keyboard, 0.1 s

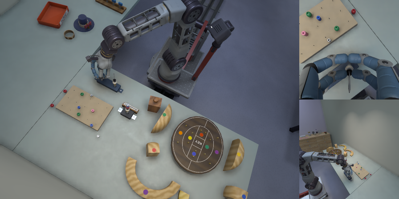R -159 889 528, -35 92 -18, -47 0 88, 0, tips 18 -9 130, 18 5 130, -18 12 131, -18 -12 130. Base. Camera 1781, 11 91 41, 99 -12 0

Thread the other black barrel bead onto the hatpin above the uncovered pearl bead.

> z21 thumb 0 -3 0 index 0 5 0 middle 0 3 0 ring 0 -3 0
